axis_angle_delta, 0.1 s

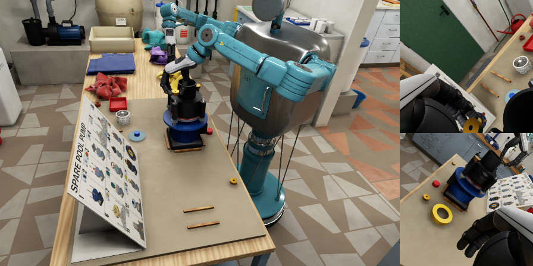R 347 -388 214, 0 0 -100, 51 86 0, 31, tips 15 23 125, 24 70 126, 6 70 125. L 561 24 280, 0 0 -100, -87 50 0, 19, tips 15 -29 124, 24 -62 126, 7 -63 125. Base. Camera 995 765 735, -48 -65 -59, -83 56 7

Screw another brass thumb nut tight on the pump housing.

right position: 0.0 0.0 0.0; gripper: 3.1; thumb: 0.0 0.0 0.0; index: -0.1 -0.1 -0.1; middle: 0.0 0.0 0.0
left position: 0.0 0.1 -0.8; gripper: 0.3; thumb: 0.2 -1.2 -0.3; index: -0.2 0.7 -0.2; middle: 0.0 0.5 -0.2
base: 0.0 0.0 0.0
